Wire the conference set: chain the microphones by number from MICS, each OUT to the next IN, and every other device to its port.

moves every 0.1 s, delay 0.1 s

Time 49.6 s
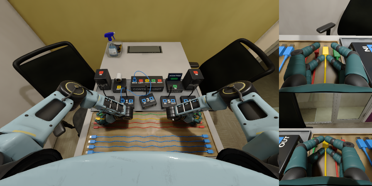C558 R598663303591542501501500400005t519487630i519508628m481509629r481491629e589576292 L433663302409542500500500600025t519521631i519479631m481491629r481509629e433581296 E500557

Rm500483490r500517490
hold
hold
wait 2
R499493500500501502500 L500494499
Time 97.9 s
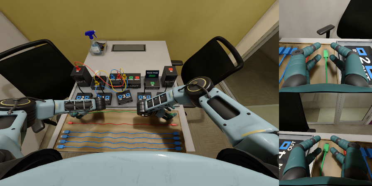C558 R554655310590542507507500400023t519481631i519520631m481520631r481481631e558578298 L392655312410543499499500600023t519520631i519481631m481481631r481519631e396580278 E500557

hold
hold
R500505500500505500500t500505500i500496500m500495500r500504500 L500504500500499501500t500494500i500505500m500505500r500496500
R499511501500510500500 L500510500
R499515502500514500500t500505500i500496500m500495500r500504500 L500515501499498501500t500494499i500505500m500505500r500496500
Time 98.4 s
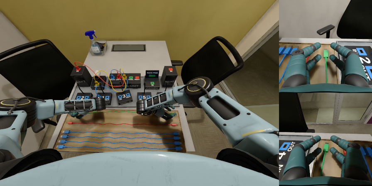C558 R554655310591542504505500400022t519482631i519520631m481519631r481482631e558578298 L392655312409542499498500600021t519519631i519481631m481481631r481519631e397580278 E500557

R500517502500515501500t500503500i500496500m500496500r500504500 L500516501499498500500i500504500m500504500r500496500
R501515501501511501500t500502500i500496500m500497500 L500515500t500495498i500506498m500507498r500494498
R502512500t500504499i500495499m500494498r500505499 L499512499t500484493i500523488m500523488r500478489
R503509499t500514494i500480491m500478490r500520491 L498508499t500496499i500508497m500509497r500492498
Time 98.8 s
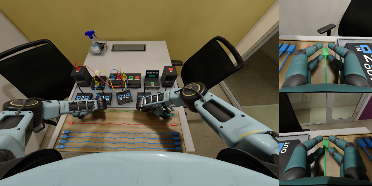C558 R553660311590542490489500401011t519487631i519515631m481514631r481486631e554583295 L391660312409542496496501600009t519512630i519487631m481488631r481513630e400583279 E500557

R504506499t500504498i500494498m500492497r500507498 L497505499t500489495i500519490m500519490r500481491
R505504499500500500500t500496502i500504502m500505502r500496502 L496503499t500506503i500493504m500492504r500506504
R506502498m500510504r500492504 L496501499m500489504
Rm500510504r500491504 Lm500488504r500508503
